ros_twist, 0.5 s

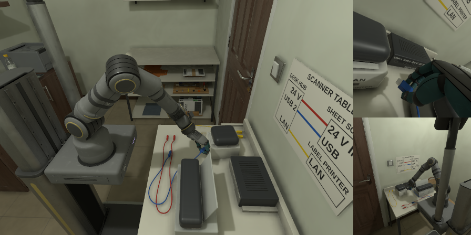R 496 84 878, 15 7 -99, 77 -64 7, 12, tips 13 27 104, 20 52 105, 5 51 105. Base. Camera 418 -511 1494, -5 81 -59, 100 4 -2

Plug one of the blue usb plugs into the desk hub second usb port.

twist: {linear: {x: 0.125, y: -0.063, z: -0.019}, angular: {x: 0.09, y: -0.23, z: -0.68}}
gripper: {position: 0.000}
thumb: {thumb_x: 0.000, thumb_y: 0.000, thumb_z: 0.000}
index: {index_x: 0.000, index_y: 0.000, index_z: 0.000}
middle: {middle_x: 0.000, middle_y: 0.000, middle_z: 0.000}
cmd_vel: {linear: {x: 0.000, y: 0.000}, angular: {z: 0.000}}
